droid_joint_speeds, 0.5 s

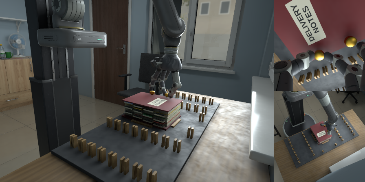R joints 1 47 24 112 -46 33 -110, 522 164 124, 0 0 -100, -88 47 0, 20, tips 0 -23 175, 30 94 176, 0 20 177, -30 98 175. Torso joints 887. Base. Camera 827 -574 342, -52 81 -27, 84 55 4

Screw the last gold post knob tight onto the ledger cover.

[-0.20, -0.05, -0.24, -0.01, 0.37, -0.09, 1.01, 0.97, 0.000, -0.003, 0.002, 0.000, 0.000, 0.000, 0.000, 0.004, 0.003, 0.000, 0.000, 0.000, 0.000, 0.000, 0.000, 0.000]
